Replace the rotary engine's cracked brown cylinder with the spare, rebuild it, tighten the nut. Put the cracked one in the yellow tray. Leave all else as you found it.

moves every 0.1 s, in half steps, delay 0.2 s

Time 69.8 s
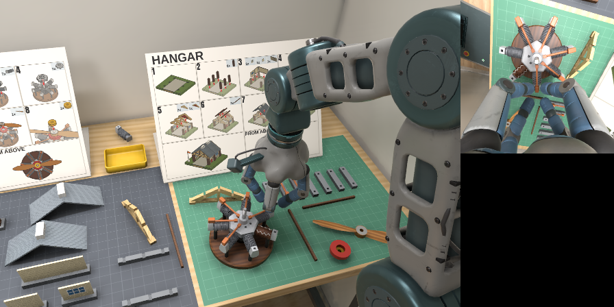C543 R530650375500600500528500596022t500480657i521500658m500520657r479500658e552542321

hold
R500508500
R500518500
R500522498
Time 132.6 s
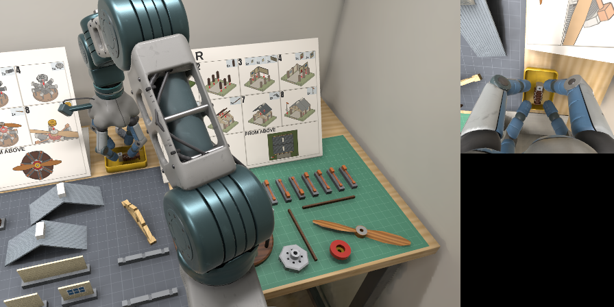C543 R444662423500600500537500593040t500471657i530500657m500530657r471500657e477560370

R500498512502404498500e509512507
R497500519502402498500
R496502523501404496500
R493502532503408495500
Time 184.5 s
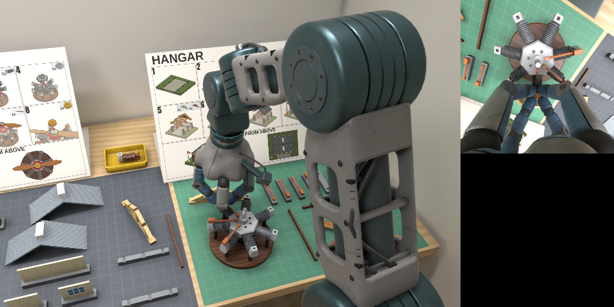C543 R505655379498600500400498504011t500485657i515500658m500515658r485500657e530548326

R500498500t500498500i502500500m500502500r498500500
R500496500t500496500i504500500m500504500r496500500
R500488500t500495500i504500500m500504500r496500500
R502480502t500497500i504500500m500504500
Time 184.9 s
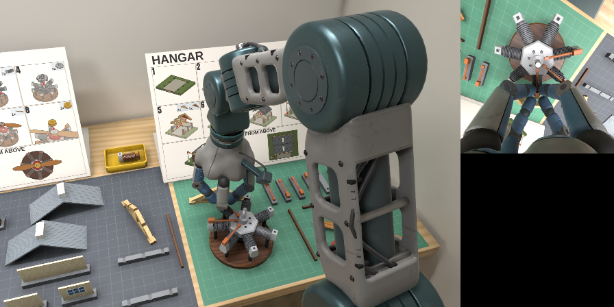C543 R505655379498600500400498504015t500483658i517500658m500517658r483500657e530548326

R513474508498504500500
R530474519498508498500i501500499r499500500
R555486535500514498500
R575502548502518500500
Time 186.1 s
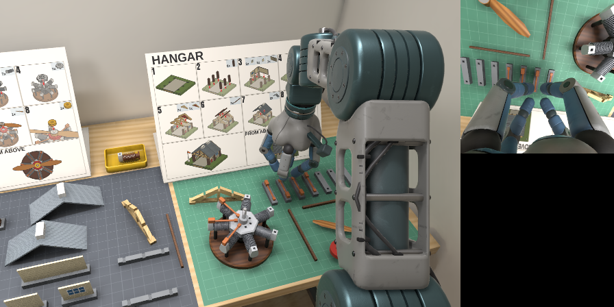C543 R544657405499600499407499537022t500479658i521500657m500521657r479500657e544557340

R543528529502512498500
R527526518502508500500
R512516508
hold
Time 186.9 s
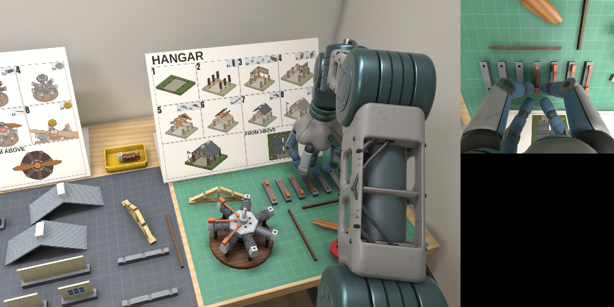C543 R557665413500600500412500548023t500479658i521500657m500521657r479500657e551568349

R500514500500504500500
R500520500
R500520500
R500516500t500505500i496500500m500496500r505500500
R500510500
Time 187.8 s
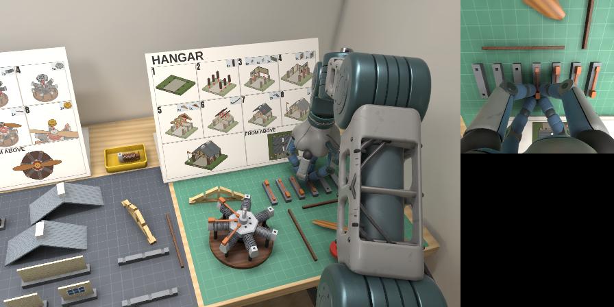C543 R558670413500600500413500550015t500484658i517500657m500517657r484500658e551570350

Rt500505497i495500497m500496497r505500497
hold
Rt500504498m500496498
Ri496500498
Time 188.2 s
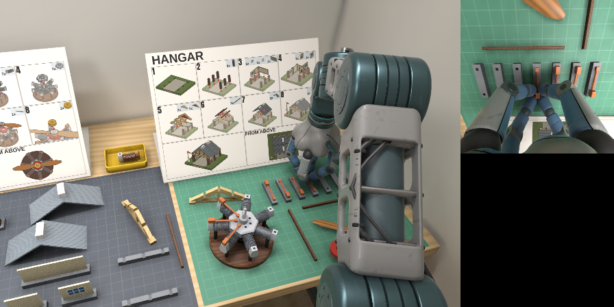C543 R558670413500600500413500550013t500485658i516500658m500516658r485500658e551570350

R498492500
R498484500
R493472495500502500500e502488488
R488464490500506500500
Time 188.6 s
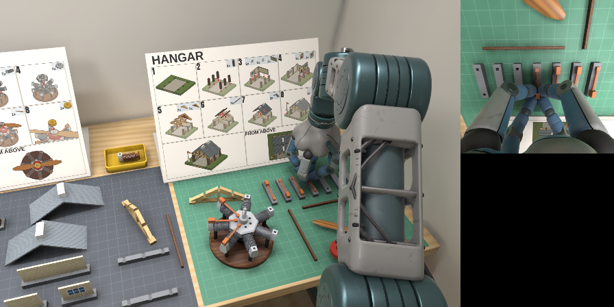C543 R558669413500600500413500550012t500485658i516500657m500516657r486500657e551570350

R469458475500512500500
R446454458500518500500
R426450444498524500500
R416448435498528500500
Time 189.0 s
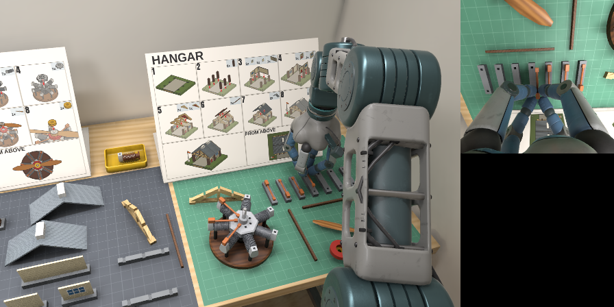C543 R554662411500600500415500553012t500485658i516500657m500516657r486500657e550564346

R410450436498530500500
R408452438498532502500
R413458440498532502500
R419468443498528500500
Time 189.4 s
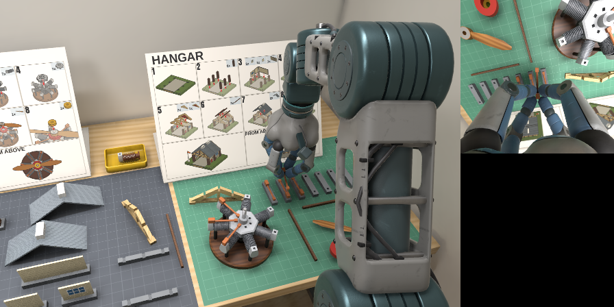C543 R537651398500600501427500569012t500485658i516500657m500516657r486500657e542552334

R440498457498520500500
R465528473498510500500
R485538484498504502500
R493532485
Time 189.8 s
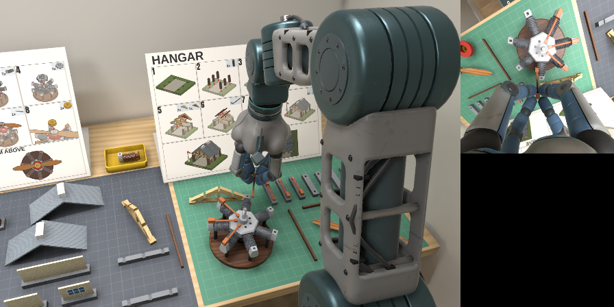C543 R521646386500600501442499582012t500485658i516500657m500516657r486500657e535545324

hold
R499504496500500500500
hold
R500500500
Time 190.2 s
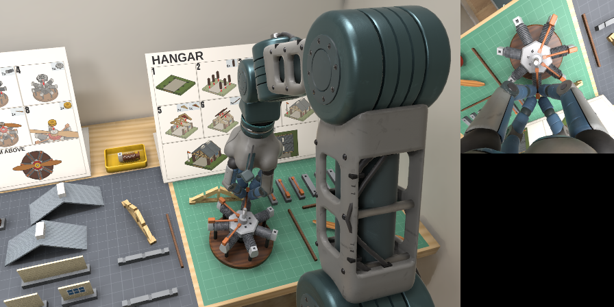C543 R519652383499600500444499583012t500485658i516500657m500516657r486500657e534546325

hold
R500502500
R500506500
R500508500
R500508500
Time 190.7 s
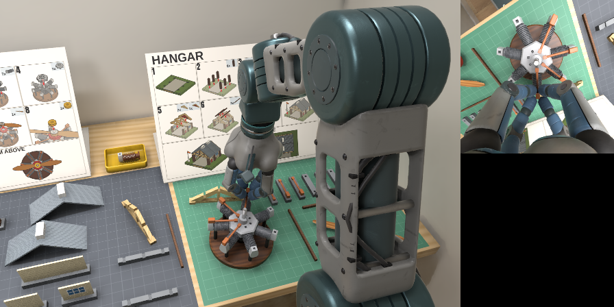C543 R519652383499600500444499583012t500485658i516500657m500516657r486500657e534546326

R500508500
R500508500
R500506500
R500506500
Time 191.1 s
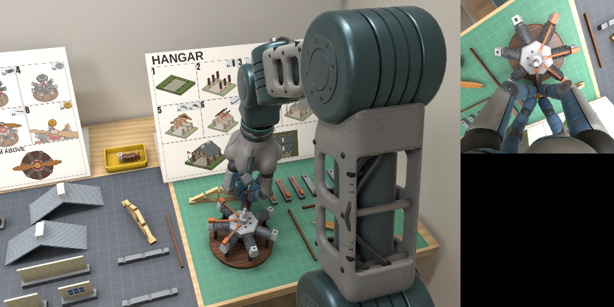C543 R519654383499600500444499583012t500485658i516500657m500516657r486500657e534547326

hold
hold
hold
hold
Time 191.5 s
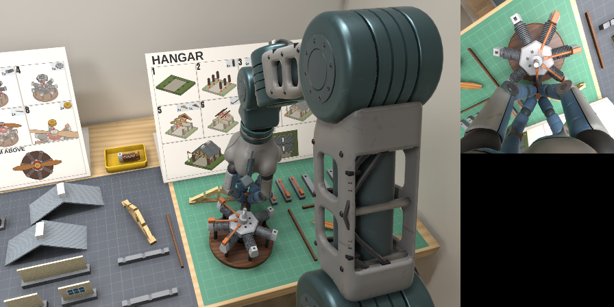C543 R519655383499600500444499583012t500485658i516500657m500516657r486500657e534547327

Rt500503499i495500497m501496498r504500498
hold
hold
hold
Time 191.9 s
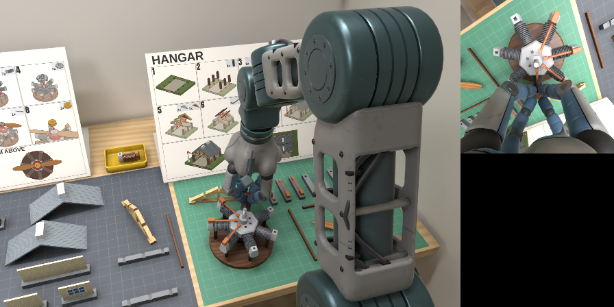C543 R519655383499600500444499583012t500485658i516500657m500516657r486500657e534547327

hold
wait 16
Ri496500498m501497498
R500498500t500501499i498500499m500499499r501500499
Rt500499500i501500500m500501500r499500500
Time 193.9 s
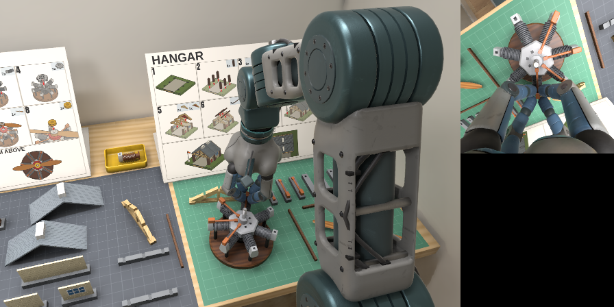C543 R519655383499600500444499583012t500485658i516500657m500516657r486500657e534547327

R500496500t500497500i503500500m500503500r497500500
R500486500t500495500i505500500m500505500r495500500
R502476502m500504500
R511470514500490500500t500497500i501500500m500501500r496500500
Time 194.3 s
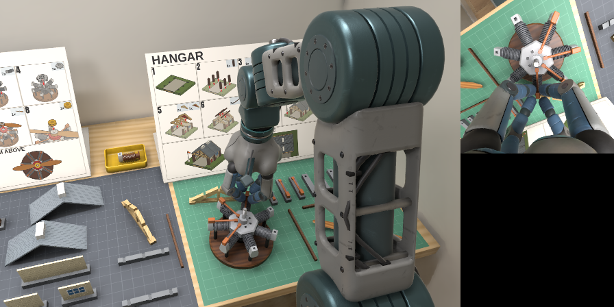C543 R519654383499600500444499583016t500483658i518500657m500518657r484500657e534547327

R522472535500478500500
R539500564500462498500m500500501
R551532585500450498500
R549554583500452498500i500500501
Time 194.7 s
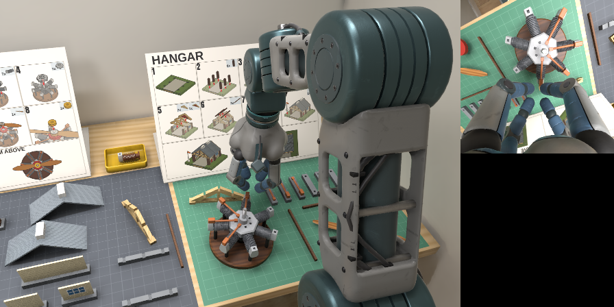C543 R522649389499600501435499576022t500479658i520500657m500520657r479500657e535546326

R540560566500460500500
R525556540502474500500i501500500
R514548520502488500500
R503528508502496500500
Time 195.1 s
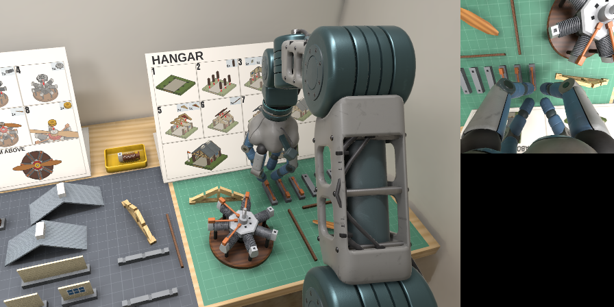C543 R532660404500600499414500552023t500479658i520500658m500521658r479500657e538557341

hold
hold
R500500500
hold
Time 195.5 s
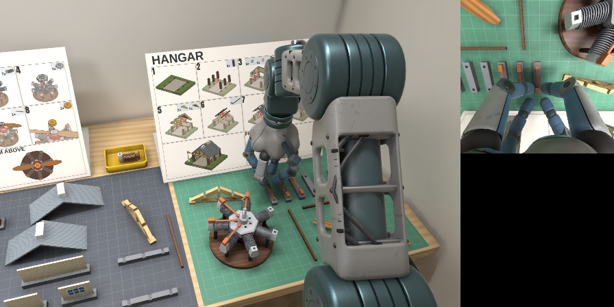C543 R532665406500600499413500549023t500479658i521500657m500521658r479500657e538561345

R500506500e506506499
R500514500
R500520500
R498520500
R500514500t500506500i495500500m500494500r505500500
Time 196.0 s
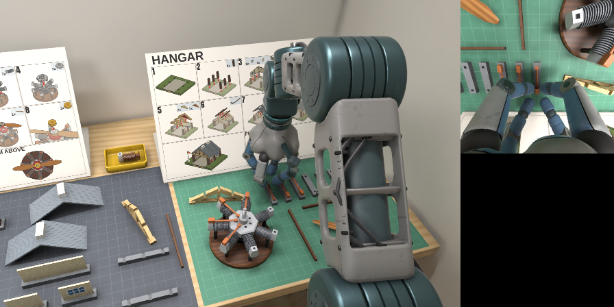C543 R533666406500600500413500549023t500479658i521500657m500521658r479500657e539562345

R502508500
R500506500t500506500m500494500r505500500
Rt500506499i495500500m500494499r505500500
Rt500501499i495500500m500499499r505500500
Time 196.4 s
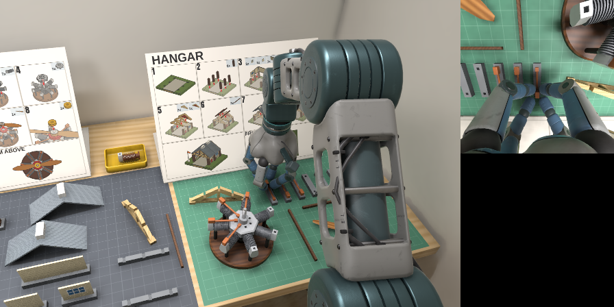C543 R533669406500600500413500549015t500484658i518500657m500517658r482500658e539564347

R500500500500498500500t500503499i499500500m500497499r501500500
Rt500505497i495500497m500493496r505500497
hold
Rt500505498m500493497
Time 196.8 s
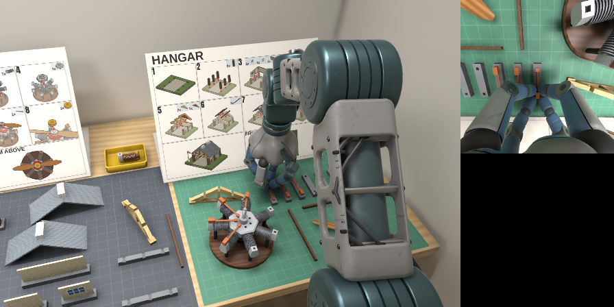C543 R532669406500600500412500548012t500485658i516500658m500516658r485500658e539564347

Rr504500498
R500492500
R500484500500502500500
R499470496500506500500
R498458488500514500500
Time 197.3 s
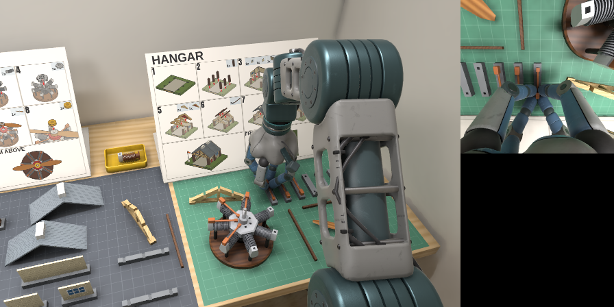C543 R533669406500600500412500548011t500486658i516500658m500515658r485500657e539563346

R497448472500534500500
R497444456500554500500
R496442442500572500500
R497446434498584500500
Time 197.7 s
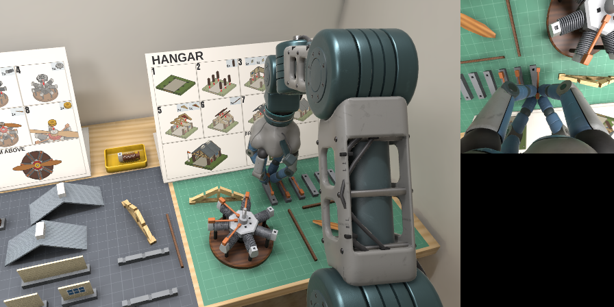C543 R532659402500600500423500563011t500486658i516500658m500515658r485500657e539558342

R498452429498590500500
R500458431498592500500
R503466435498588500500
R502478439498580502500
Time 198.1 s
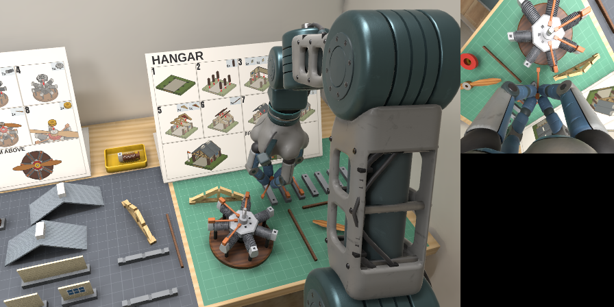C543 R532648388500600501473499596011t500486658i516500658m500515658r485500657e539547328

R501506455498556500500e507490470
R498532476498532500500
R494540489
R488532492
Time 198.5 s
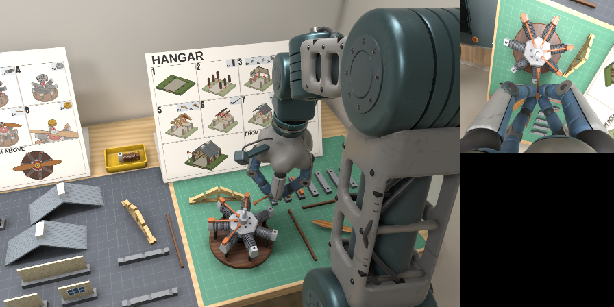C543 R532646377500600501523499597011t500486658i516500658m500515658r485500657e540542316

R491516493500500500500
hold
hold
R500504500500498500500
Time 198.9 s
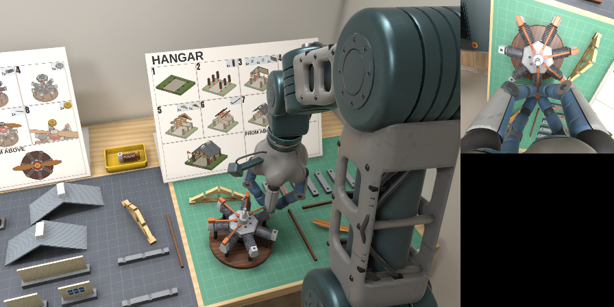C543 R530652375500600500526500597011t500486658i516500658m500515658r485500657e539543319

R500508500500496500500
R500510500
R500508500
R500506500
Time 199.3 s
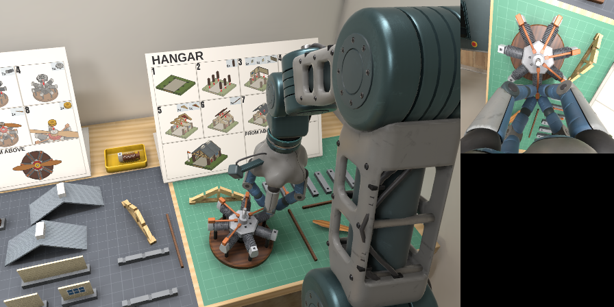C543 R530653375500600500525500597011t500486658i516500658m500515658r485500657e539543319

R500506500
R500506500
R500506500
hold
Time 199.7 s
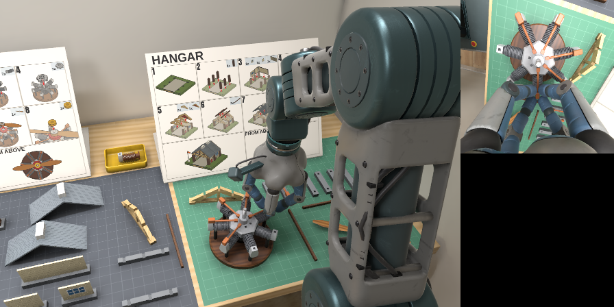C543 R530655375500600500524500597011t500486658i516500658m500515658r485500657e539543320

hold
hold
hold
hold
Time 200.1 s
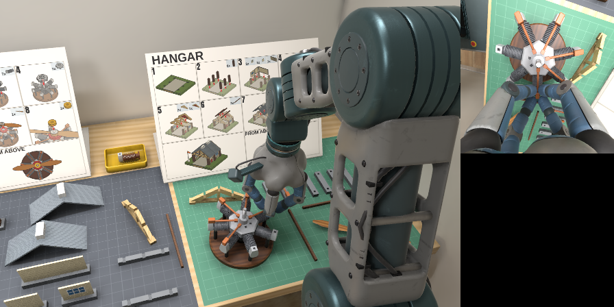C543 R530655375500600500524500597011t500486658i516500658m500515658r485500657e539544321

hold
hold
hold
hold
hold
hold
hold
Rt500504498i494500497m501494498
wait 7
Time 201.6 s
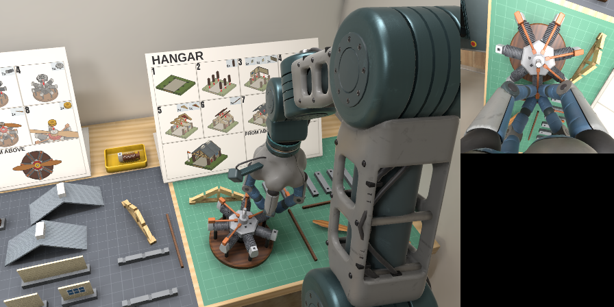C543 R530655375500600500524500597011t500486658i516500657m500515658r485500657e539544320

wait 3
Rt500503499i495500498
R500498500t500501499i498500499m500498499r502500499
Rt500499500i501500500m500501500r499500500
R500496500t500498500i503500500m500503500r497500500
R500488500t500496500i504500500m500505500r495500500
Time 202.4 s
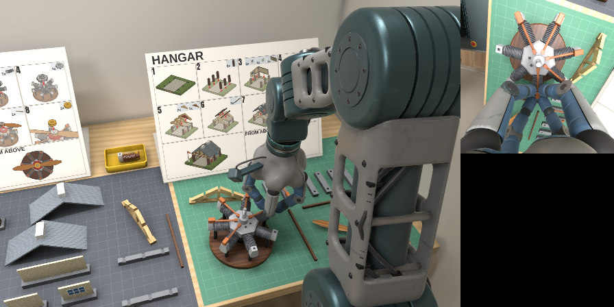C543 R530655375500600500524500597012t500485658i516500658m500516659r485500658e539544320

R500478502500502500500t500494500i506500500m500506500r494500500
R508470509500518500500i502500500m500504499r497500500
R515470516500536500500t500498500m500501499
R525482528500558500500
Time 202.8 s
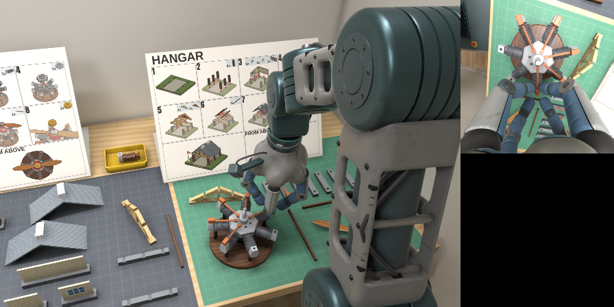C543 R530652376500600500526500596022t500480658i521500658m500521659r480500658e539543319

R532498535500576500500
R537512540498586500500
R538520542500590500500
R540524542500592500500
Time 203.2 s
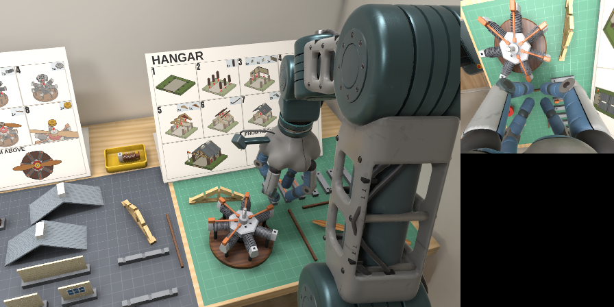C543 R536649382500600500567500574024t500479658i521500658m500521658r479500658e539543321

R539528540500592500500
R540532542502592498500
R537534540502590498500
R535534537502580500500
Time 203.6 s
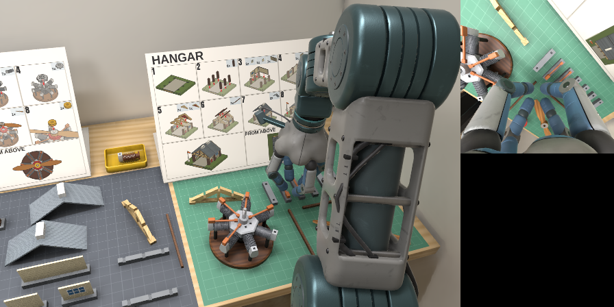C543 R545654391499600499599501516024t500479658i521500658m500521658r479500658e540548331

R530532531502568500500
R520530523502550500500
R513528514500532500500
R507516505500514500500
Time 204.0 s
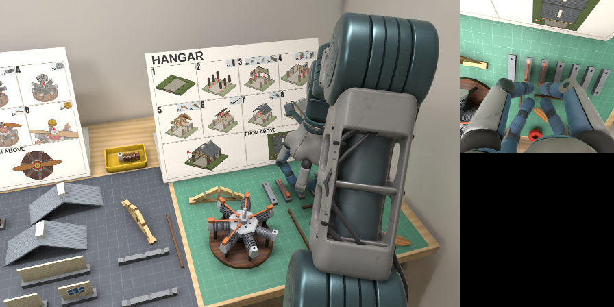C543 R551662398500600500592500461024t500479658i521500658m500521658r479500658e542554340

R502506502
hold
hold
R500510498
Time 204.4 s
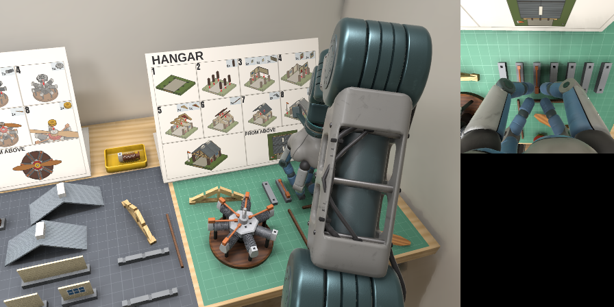C543 R553665399499600499588500452024t500479658i521500658m500521658r479500658e543556343

R500518498
R500522500500498500500
R500518500t500506500i495500500m500494500r505500500
R500512498
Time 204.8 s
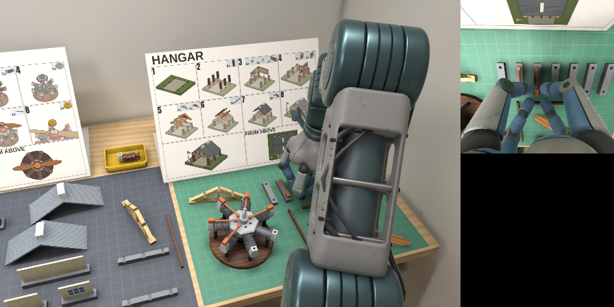C543 R553667399500600500588500452024t500479658i521500658m500521658r479500658e543557344

R500506500t500507500i495500500m500494500r506500500
R500504500t500507500i494500500m500494500r506500500
Rt500501499m500499499r501500499
Rt500504497i496500497m500495497r505500497
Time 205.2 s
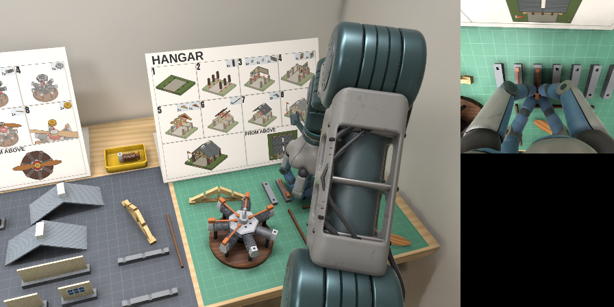C543 R553669399500600500588500453012t500485659i516500658m500516658r484500658e543558345

Rt500505496i495500496m500493496r506500496
Rt500505498
R500500500m500495498r505500498
hold
R500496500
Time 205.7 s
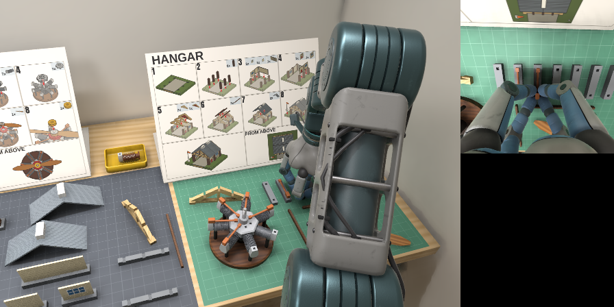C543 R553670399500600500588500453011t500485658i516500657m500515658r485500657e543558345

R500490500
R500478498
R497468494502496500500e503482479
R488462480500486500500e499474468
R477456459500472500500e490462455
